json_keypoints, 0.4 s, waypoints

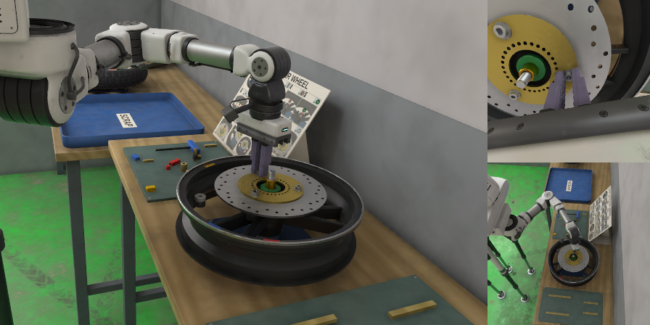R 659 7 135, 1 0 -100, -36 93 0, 12. Base. Camera 249 -801 541, 38 83 -40, 92 -38 8
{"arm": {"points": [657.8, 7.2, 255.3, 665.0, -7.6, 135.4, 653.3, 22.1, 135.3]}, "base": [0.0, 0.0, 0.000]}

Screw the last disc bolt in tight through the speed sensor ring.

{"arm": {"points": [659.8, 7.2, 253.3, 665.0, -2.2, 133.4, 657.3, 16.7, 133.3]}}
